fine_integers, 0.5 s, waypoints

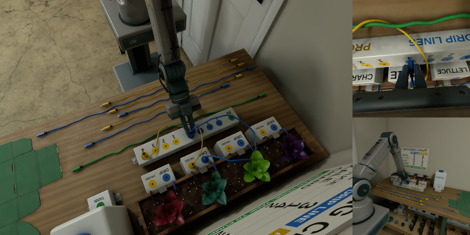R 695 -34 68, 72 -3 -70, 3 100 0, 11. Camera 891 -186 714, -37 18 -91, 43 90 0
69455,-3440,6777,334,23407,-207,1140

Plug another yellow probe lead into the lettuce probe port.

69332,-3406,6719,336,23529,-192,2540
